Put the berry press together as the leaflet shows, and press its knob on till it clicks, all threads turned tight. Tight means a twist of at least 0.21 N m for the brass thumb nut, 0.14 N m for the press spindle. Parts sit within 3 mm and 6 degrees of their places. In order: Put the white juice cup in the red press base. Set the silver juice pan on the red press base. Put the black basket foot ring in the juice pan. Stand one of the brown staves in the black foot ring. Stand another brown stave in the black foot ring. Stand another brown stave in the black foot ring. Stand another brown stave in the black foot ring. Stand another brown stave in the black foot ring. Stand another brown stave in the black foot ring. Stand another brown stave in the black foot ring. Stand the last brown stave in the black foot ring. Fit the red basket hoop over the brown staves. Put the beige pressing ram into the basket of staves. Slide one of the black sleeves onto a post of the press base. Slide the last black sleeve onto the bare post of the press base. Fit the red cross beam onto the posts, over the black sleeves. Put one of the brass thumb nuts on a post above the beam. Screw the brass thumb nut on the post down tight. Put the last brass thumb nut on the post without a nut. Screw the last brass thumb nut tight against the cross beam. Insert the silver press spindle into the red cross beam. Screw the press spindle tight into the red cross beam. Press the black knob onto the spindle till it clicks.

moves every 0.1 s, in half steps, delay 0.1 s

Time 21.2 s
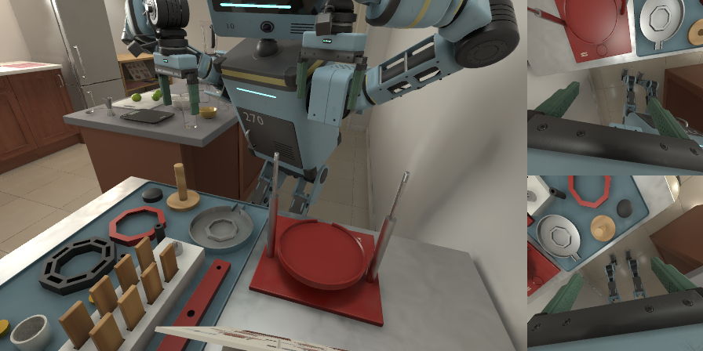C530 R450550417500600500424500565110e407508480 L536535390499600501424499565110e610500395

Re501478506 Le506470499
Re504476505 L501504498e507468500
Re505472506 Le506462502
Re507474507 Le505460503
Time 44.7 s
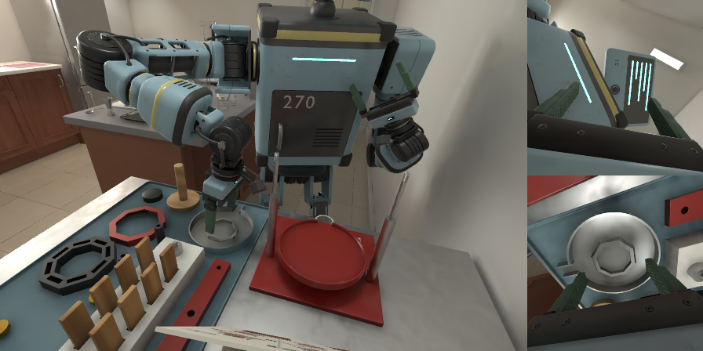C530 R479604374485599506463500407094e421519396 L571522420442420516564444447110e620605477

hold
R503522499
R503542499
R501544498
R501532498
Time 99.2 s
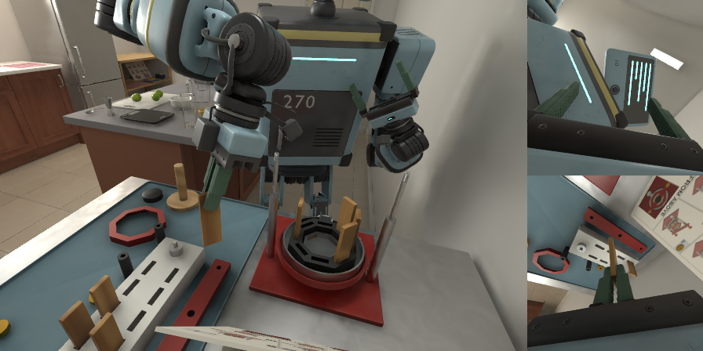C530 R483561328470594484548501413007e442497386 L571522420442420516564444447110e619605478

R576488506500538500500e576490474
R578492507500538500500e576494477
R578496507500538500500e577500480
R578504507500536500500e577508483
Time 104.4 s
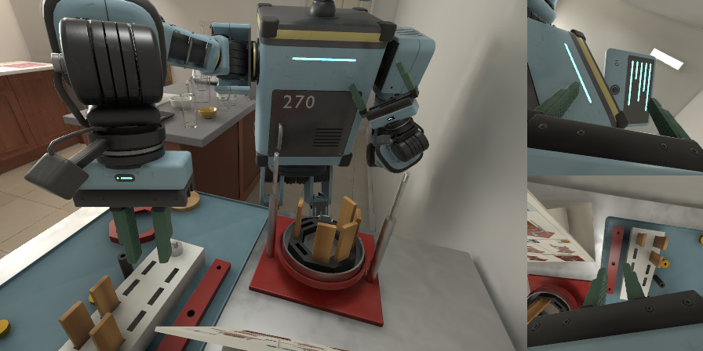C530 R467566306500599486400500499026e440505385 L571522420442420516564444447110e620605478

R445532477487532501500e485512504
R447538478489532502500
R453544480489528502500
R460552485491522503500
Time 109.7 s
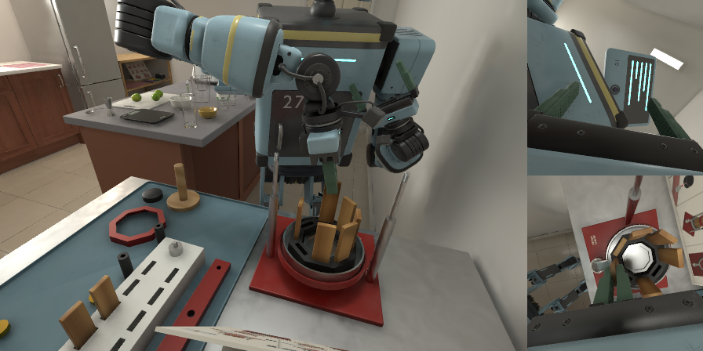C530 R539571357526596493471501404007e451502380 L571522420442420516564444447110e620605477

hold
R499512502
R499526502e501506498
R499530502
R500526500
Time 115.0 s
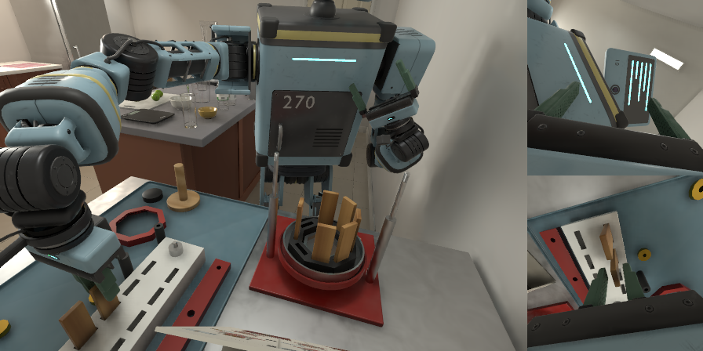C530 R443594315503599511405499532026e438520384 L571522420442420516564444447110e620605477

R498500499500500500474
hold
R500500500
hold
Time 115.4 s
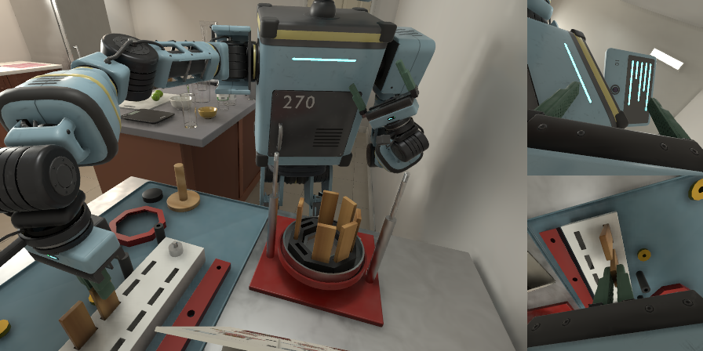C530 R442594315503599511405499532007e438520384 L571522420442420516564444447110e620605477

R500494500
R500466500
R503436502500498500500
R522418507500490500500
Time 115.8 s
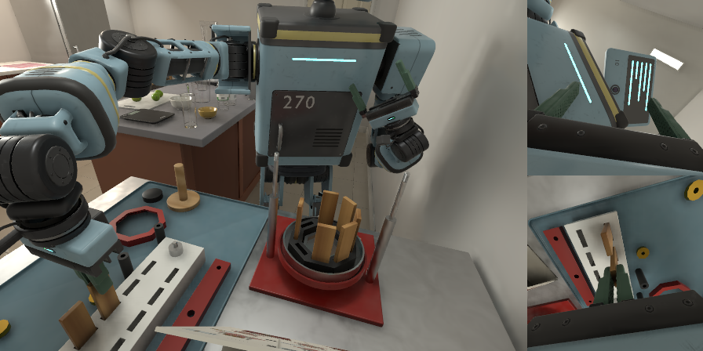C530 R443589315503599511405499532007e437519384 L571522420442420516564444447110e620605477

R543416515500482500500e494446513
R564422520500478500500e499446512
R581432524500474500500e503454509
R590450528500472500500e508464503
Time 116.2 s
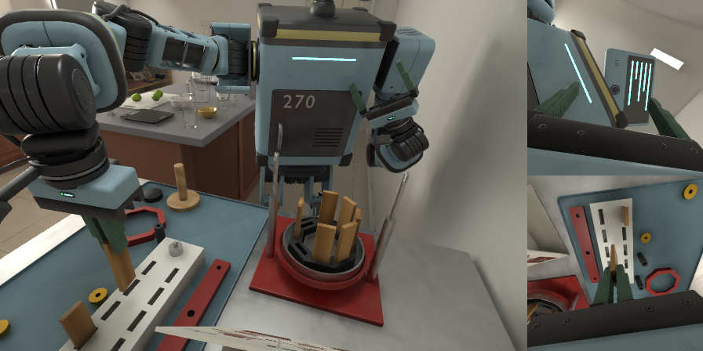C530 R454571318501599511402499518007e436508387 L571522421442420516564444447110e619605478

R595456528500472500500e514468500
R596462529501472498500e522470496
R601466530501472498500
R602476531502472501500
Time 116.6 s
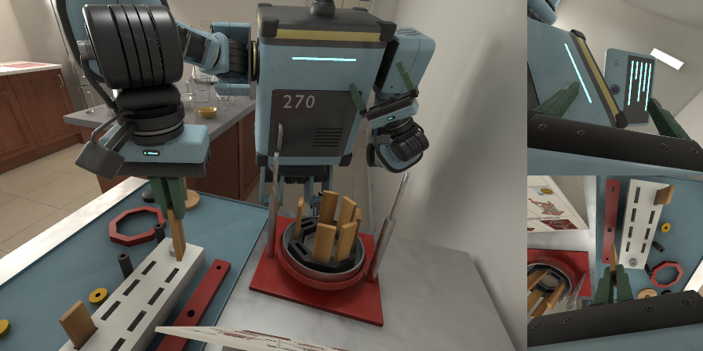C530 R472562324500599511400500499007e439500387 L571522420442420516564444447110e619605478

R603480529500472500500
R603492529501470498500e545486484
R602502531501472498500e548490482
R602514531500472500500e552496480
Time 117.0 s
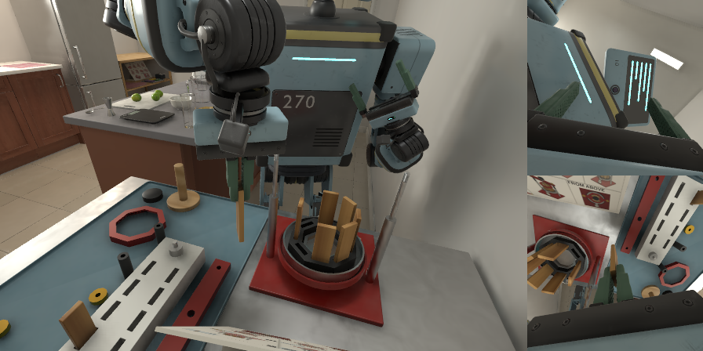C530 R497559331497599511403500474007e447496384 L571522420442420516564444447110e619605478

R601526530500472500500e555504480
R590538528500476500500e555512480
R576546523498480499500e548518482
R547548513501488498500e531522487
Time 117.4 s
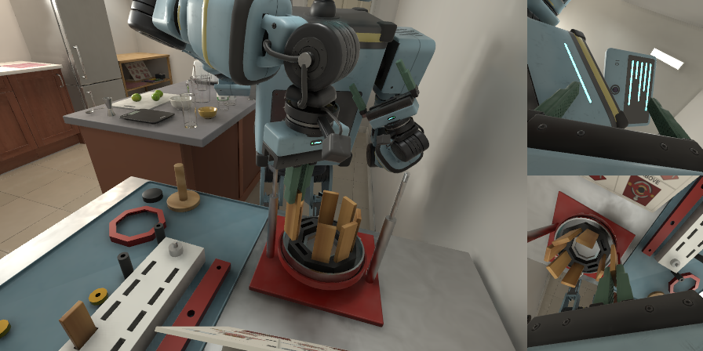C530 R516564337495599510409500458007e459497380 L571522420442420516564444447110e619605477

R517540504501496498500
R502522501
hold
R500498500
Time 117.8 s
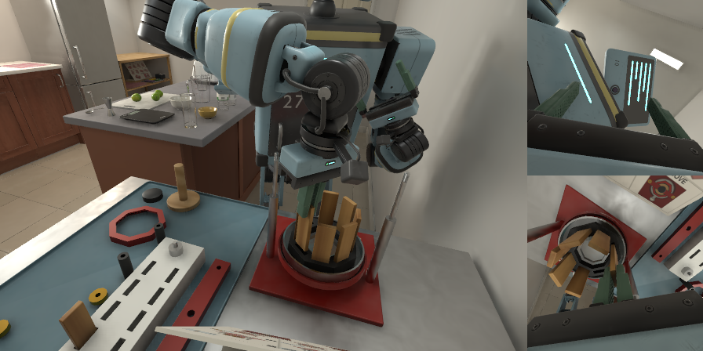C530 R523572339495599510412500453007e464501378 L571522420442420516564444447110e619605478

hold
R500502500
R500514500
R501526498
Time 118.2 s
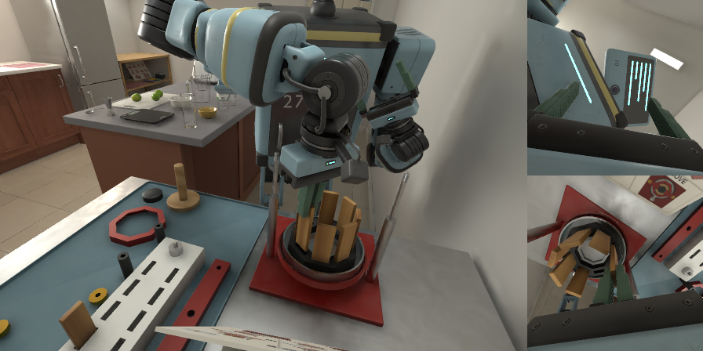C530 R523572339495599510412500453007e464501378 L571522420442420516564444447110e619605478

R501530498
R501528498
R500516500
hold
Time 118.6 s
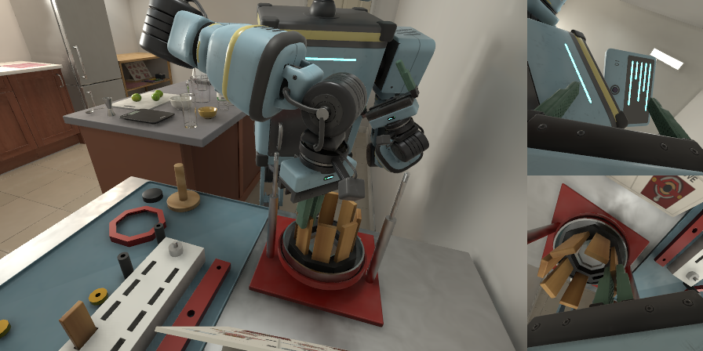C530 R523578339495599510412500453007e464504377 L571522420442420516564444447110e619605478

hold
R498502499500500500511
hold
R500500500
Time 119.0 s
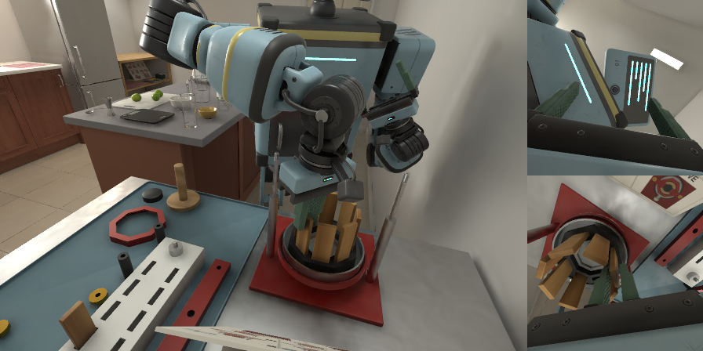C530 R523579339495599510412500453018e464505377 L571522420442420516564444447110e619605478

hold
R500492500
R500464500
R492436497498502499508e493464510
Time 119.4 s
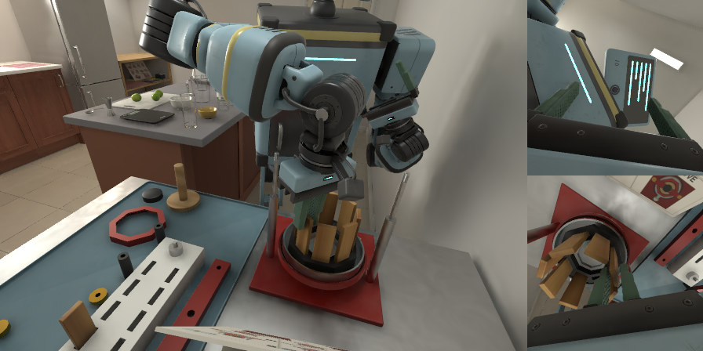C530 R523577339495599510412500453018e464504377 L571522420442420516564444447110e619605478

R469428486494510498500
R441436477492518497500
R422450469491522496500
R412464462491524496500e441484525
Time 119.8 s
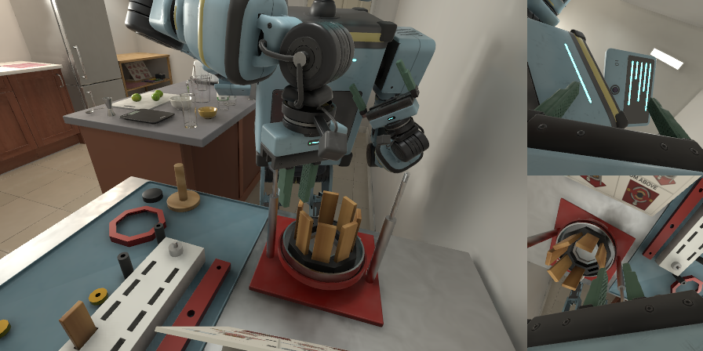C530 R514562335498600505408500461026e458497380 L571522421442420516564444447110e620605478

R411476461491524496500
R409486460489526498500
R406496460488526499500
R405504459487526498500e453504523
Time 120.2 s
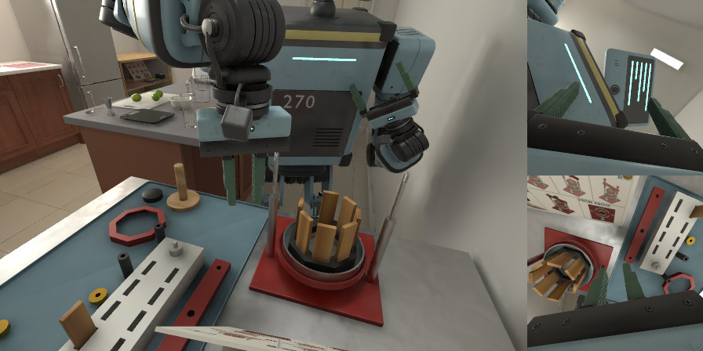C530 R494558326500600498402500480026e445496385 L571522420442420516564444447110e620605478

R405510459487524498500
R406514460488524499500
R406518460488526499500
R406524460489526502500e474516514
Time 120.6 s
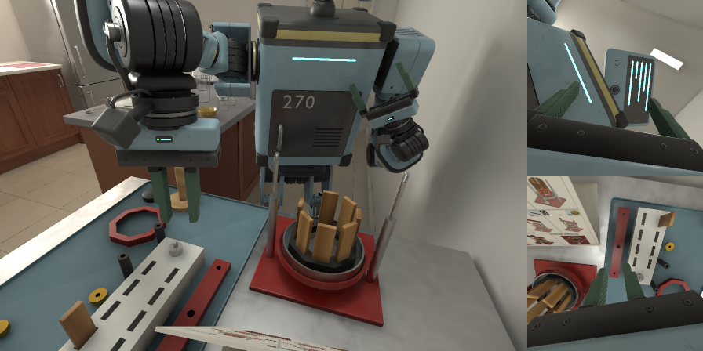C530 R473560317500599489400500499026e435498390 L571522420442420516564444447110e620605478

R408530461489526502500e479516510
R411534461487524501500e481520506
R413544465488524504500
R419548466488524504500
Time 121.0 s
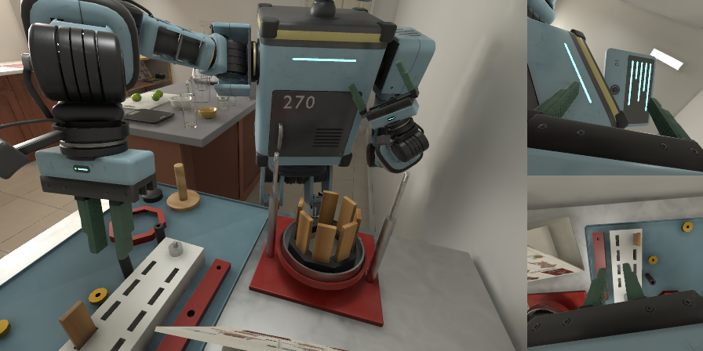C530 R453568309496598480402500518026e430503392 L571522420442420516564444447110e620605478

R432558473491520503500
R447560478493516503500
R472550488
R492536494497502501500
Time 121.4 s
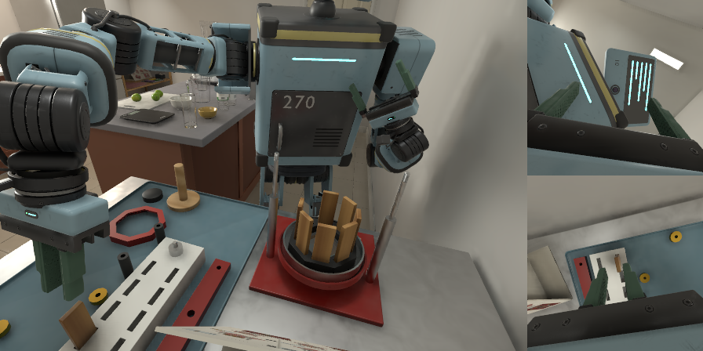C530 R439580303491597476405499531026e429510391 L571522420442420516564444447110e620605477

R501518498
hold
hold
hold
R500526500
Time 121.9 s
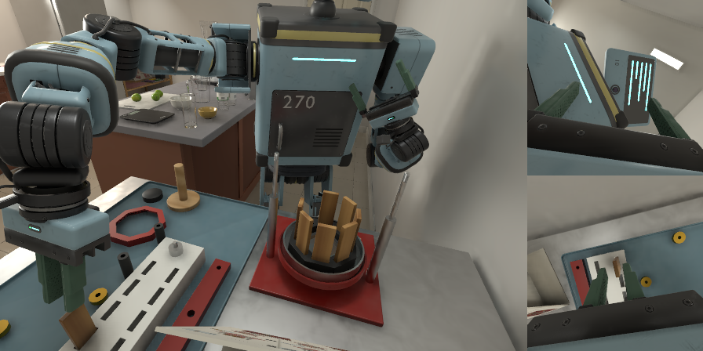C530 R439584303491596474405499532026e428512391 L571522420442420516564444447110e620605477

R500550500e507516493
R500552500
R500534500
R499520502
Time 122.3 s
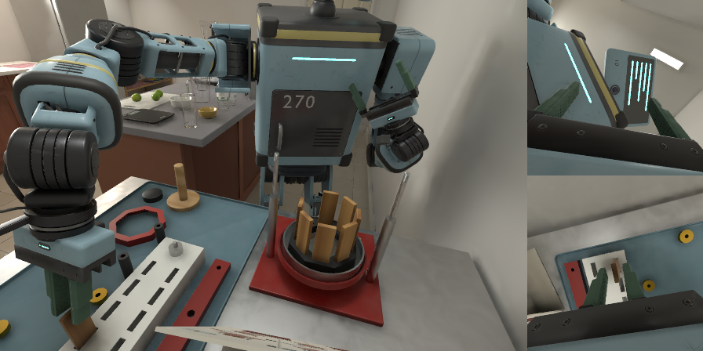C530 R439591303491596475405499531026e430515389 L571522420442420516564444447110e619605478

hold
hold
R500500500500500500474
hold
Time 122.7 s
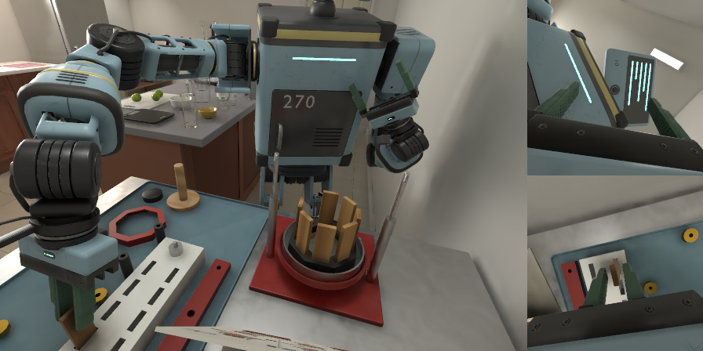C530 R439594303491596475405499532026e430517389 L571522420442420516564444447110e619605478

hold
hold
hold
hold
R500496500
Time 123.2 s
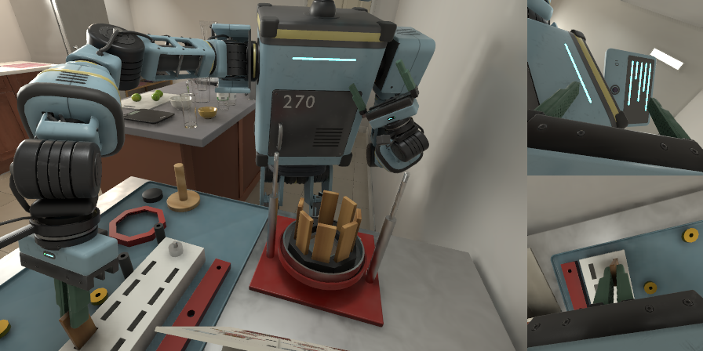C530 R439594303491596475405499532007e430517389 L571522420442420516564444447110e619605478

R500470500
R502440501500502500500
R516422516500506500500
R535424531500510500500e485450521
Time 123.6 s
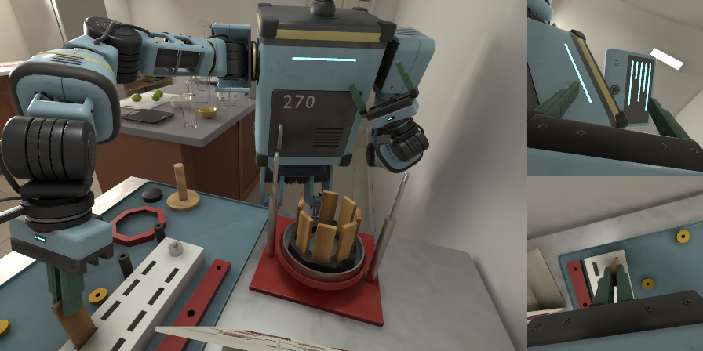C530 R439585304490596474406499533007e429514390 L571522420442420516564444447110e619605478

R550436547500514500500
R561450559503518499500e481472524
R569458566503518499500
R570466567500518500500
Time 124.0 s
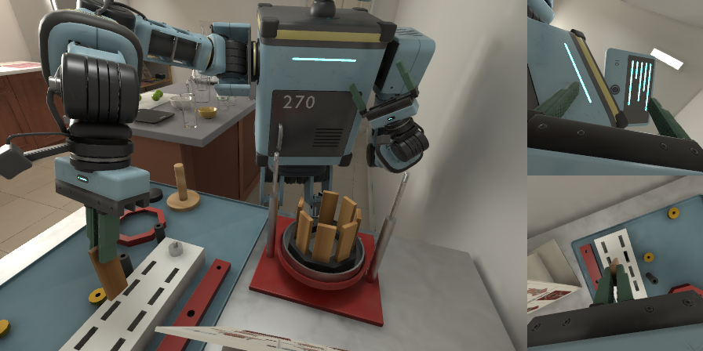C530 R451572315488596476410499543007e425505396 L571522420442420516564444447110e620605477

R573470567500520500500
R575474568501520498500
R576476569501520498500
R575478571503520499500e519468496
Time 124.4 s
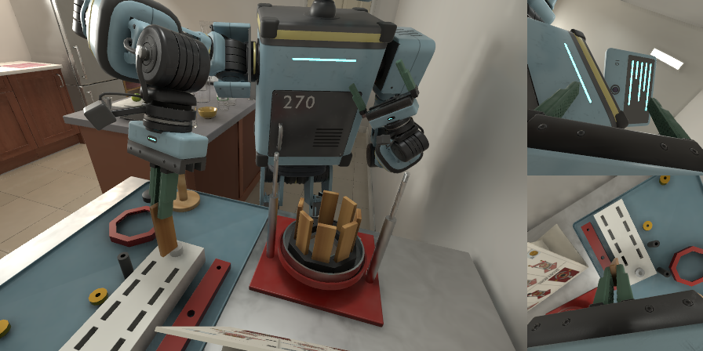C530 R465566328485596477416500555007e424499398 L571522420442420516564444447110e620605477

R575480568503518499500e527466492
R577478567500520500500
R579480566500520500500
R580484564501520498500
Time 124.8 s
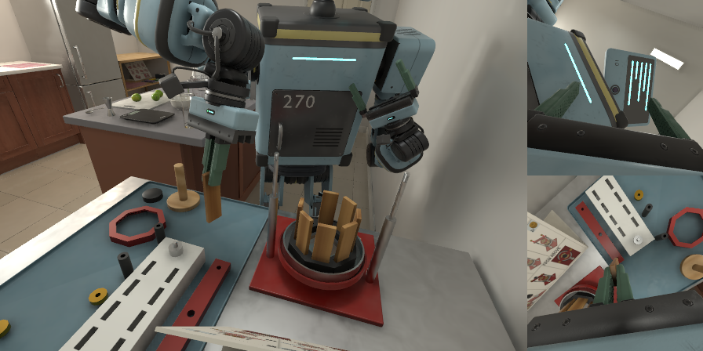C530 R484560345481596480427500568007e429493397 L571522420442420516564444447110e619605478

R582482561501518498500e554464481
R584484558500518500500
R589492547500520500500
R595502531501520498500
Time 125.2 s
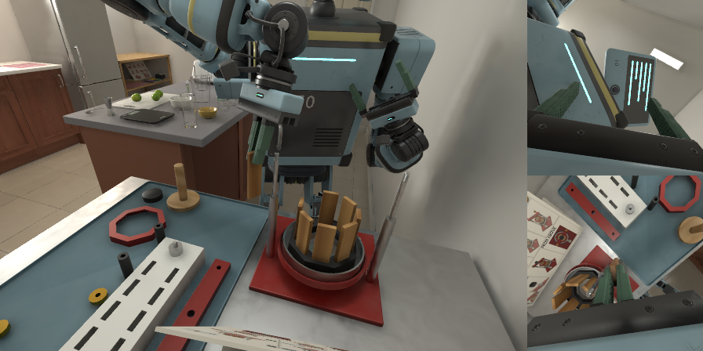C530 R502556358478596482437500578007e441485393 L571522420442420516564444447110e619605478

R597518511501520498500
R593532491500518500500
R576548477500514500500e586522467
R555558472499510497500e564528474
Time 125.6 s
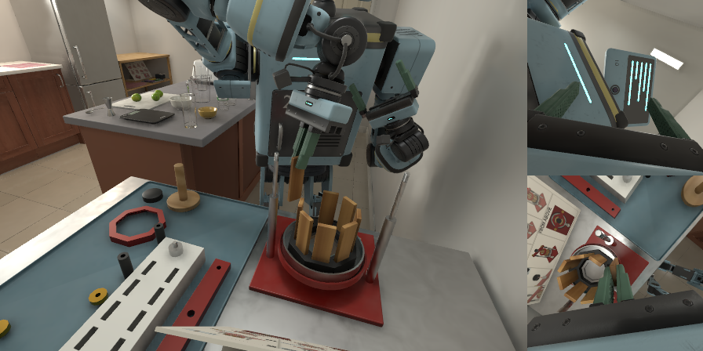C530 R520560360476596486448499585007e461485384 L571522420442420516564444447110e619605478

R528552480499506497500
R506538492
R498520499
hold
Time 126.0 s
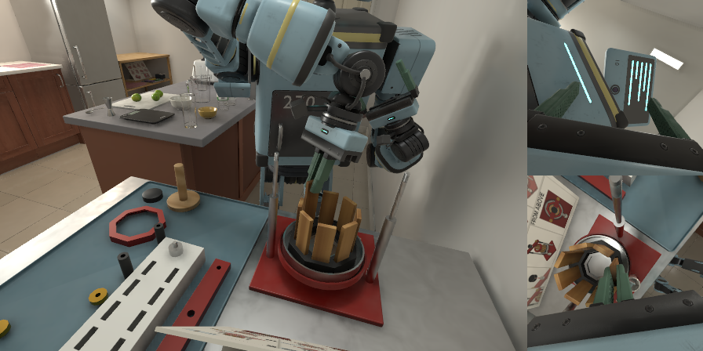C530 R528571356476596488452500588007e471491380 L571522420442420516564444447110e620605477

hold
hold
R499514497
R499526497
R501530498
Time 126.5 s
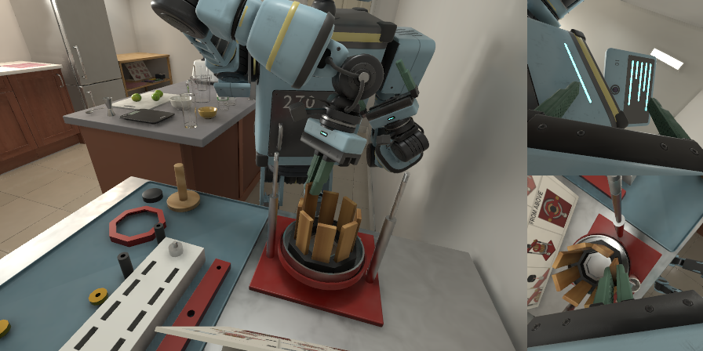C530 R528573356476596487452500588007e471492380 L571522420442420516564444447110e620605477

R500528500
R500518500
hold
hold
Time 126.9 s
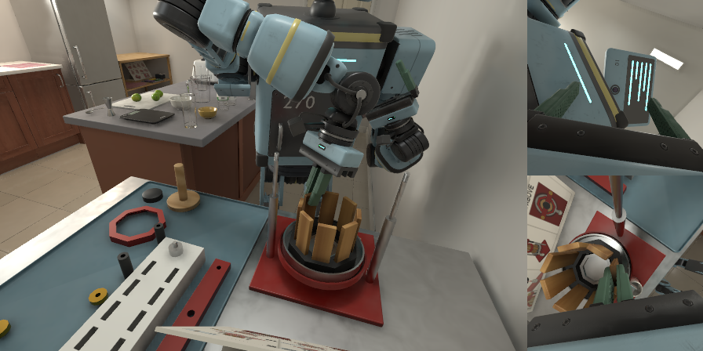C530 R528578356476596488452500588007e472495378 L571522420442420516564444447110e620605477

R500502500500500500500
hold
R500502500500500500511
hold
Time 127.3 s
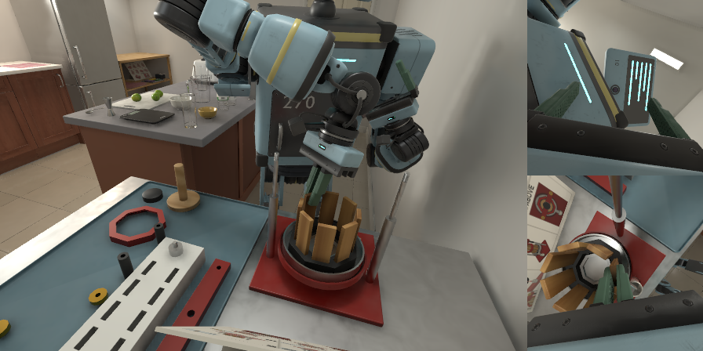C530 R528578356476596487452500588007e472495378 L571522420442420516564444447110e620605477

hold
hold
R500480500
R500446500
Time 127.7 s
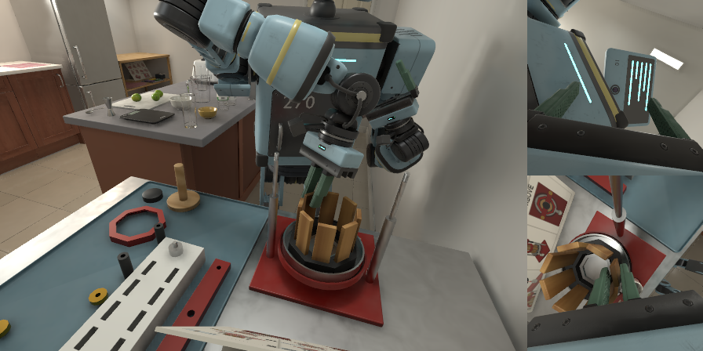C530 R528578356476596487452500588018e472495378 L571522420442420516564444447110e620605477

R480430511501496498540e468458522
R448440527502490497540e434460530
R423456542503484495540e406474535
R410472547505480493527e389486543
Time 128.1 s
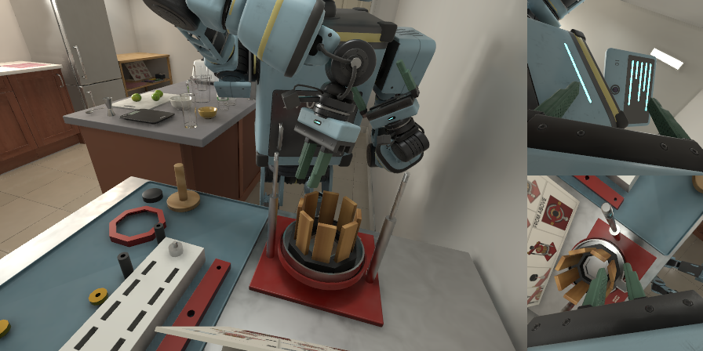C530 R525567358477596487450500587028e464488383 L571522420442420516564444447110e620605477

R405488547505480493500
R404500541506480495500
R401510534505480496500
R398518525505478496500
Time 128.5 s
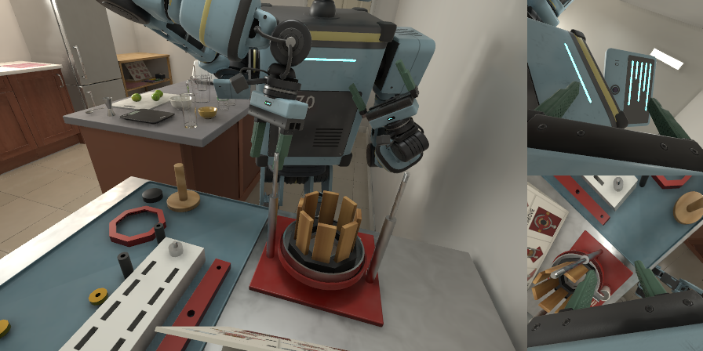C530 R502562369485598487437500577062e438488393 L571522420442420516564444447110e620605478

R398526518506478495500e400546572
R399534513508480496500e409550576
R401538510507480497500
R402542506507480497500
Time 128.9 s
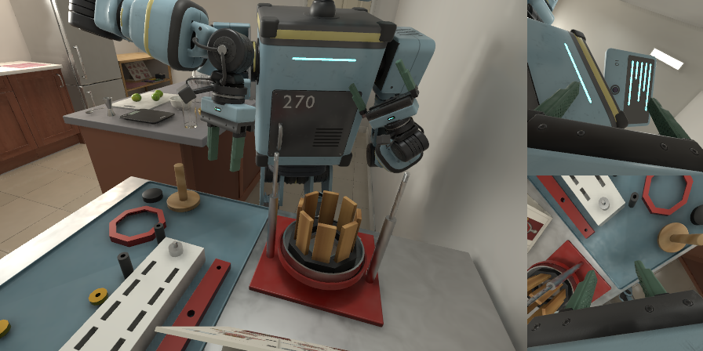C530 R480568373491599489425500566062e415498408 L571522420442420516564443447110e620605478

R403546504508480496500
R405548505505478496500
R406550503505478496500
R407554504507480497500
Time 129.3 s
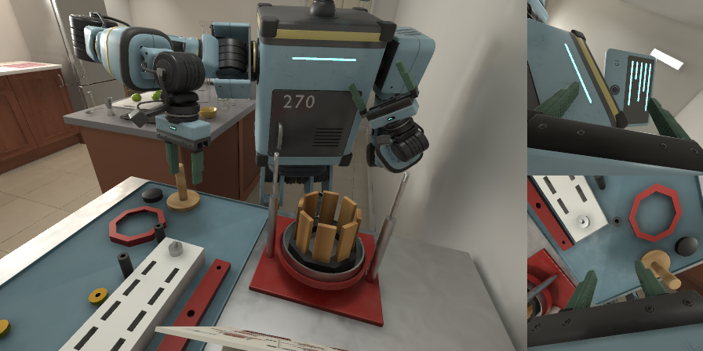C530 R458577374496600493415500553062e402513426 L571522420442420516564444447110e620605478

R409558506507480497500
R412560505507478497500
R419564505506480499500
R430568503504484501500
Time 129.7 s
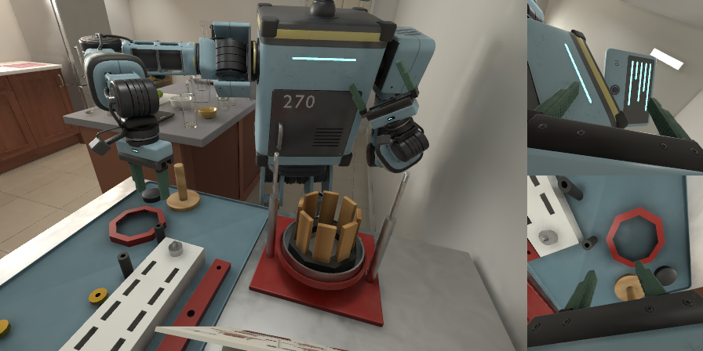C530 R441588375499600497409500541062e397523440 L571522420442420516564444447110e620605478

R450564502503490499500
R474550499
R493530500500498500500
R500512500
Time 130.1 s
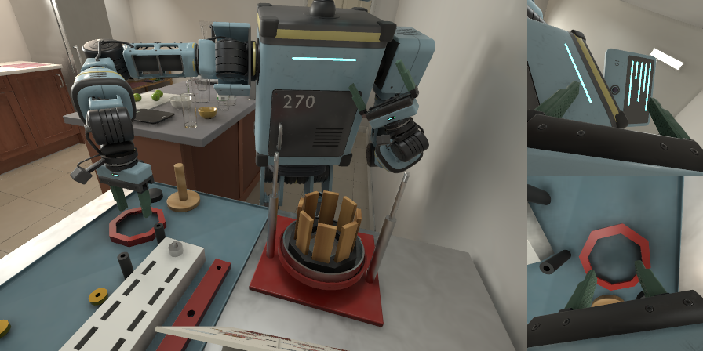C530 R427604376500600500405500532062e396525442 L571522420442420516564444447110e620605478

hold
hold
R500514500
R500530500
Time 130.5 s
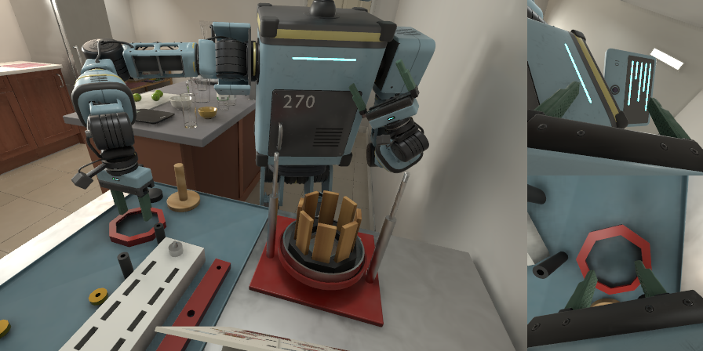C530 R427605376500600501405500531062e396525442 L571522420442420516564444447110e619605478

R500530500
R500520500500500500519
R500510500
R500504500
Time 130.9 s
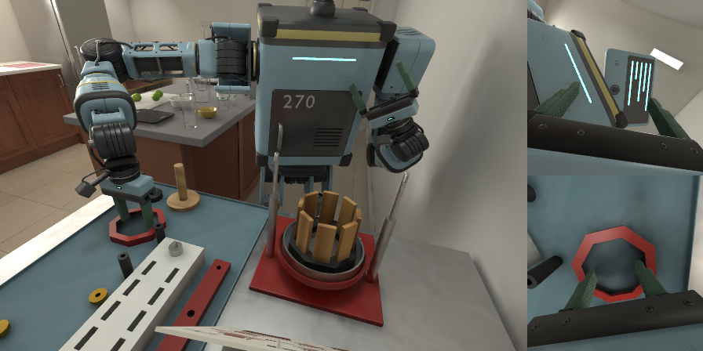C530 R427610376500600501405500531062e397525440 L571522420442420516564444447110e619605478

hold
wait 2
R500496500
R502466501
R507434500
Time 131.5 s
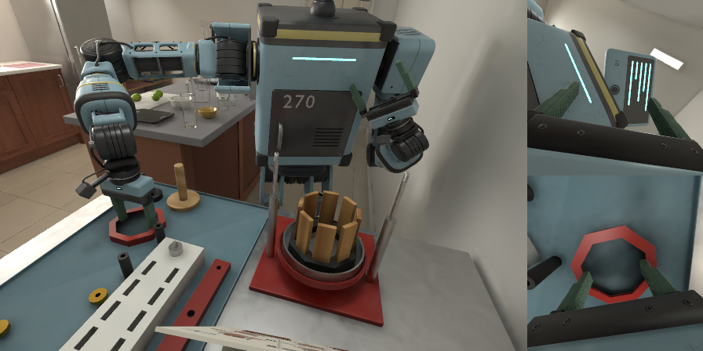C530 R427611376500600501405500531078e397525439 L571522420442420516564444447110e619605478

R523414501
R544412503
R563420504
R579432505
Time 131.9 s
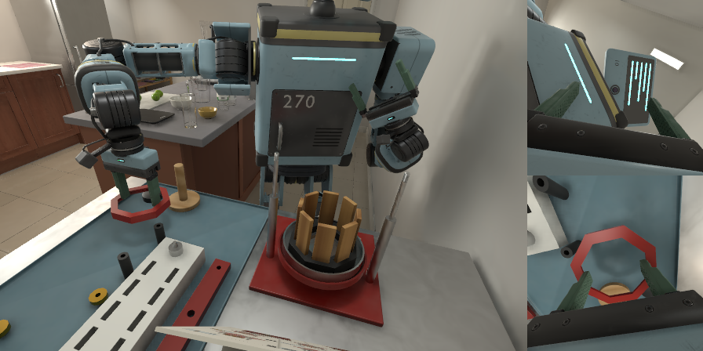C530 R434592376500600500405500531078e396525443 L571522421442420516564444447110e619605478

R588444507
R593454506
R598460506500498500500
R599464504
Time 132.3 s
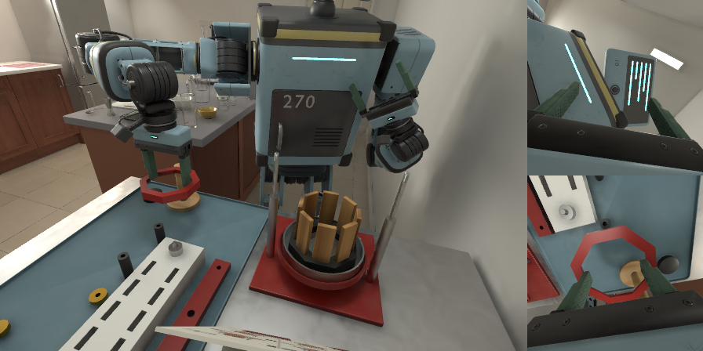C530 R453580378500600500405500531078e398520433 L571522420442420516564444447110e619605478

R600464503
R601464501
R600464498
R599466497
